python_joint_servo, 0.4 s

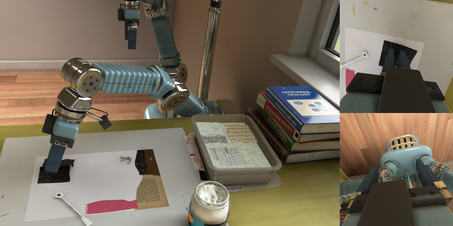R joints -46 23 20 64 -17 112 62, 307 57 881, 0 0 -100, 0 -100 0, 94. L joints 35 30 17 35 -26 84 -32, 553 605 767, 35 17 -92, 2 -98 -17, 16. Torso joints 185. Camera 459 1265 1295, -23 -83 -51, -97 22 8
right.servo_j([-0.811, 0.399, 0.345, 1.115, -0.294, 1.961, 1.083])
right.gripper.move(0.094)
left.servo_j([0.605, 0.520, 0.291, 0.605, -0.456, 1.465, -0.556])
left.gripper.move(0.016)
torso.move(0.185)

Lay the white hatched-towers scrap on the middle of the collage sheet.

left.servo_j([0.594, 0.483, 0.290, 0.607, -0.454, 1.503, -0.554])
left.gripper.move(0.026)
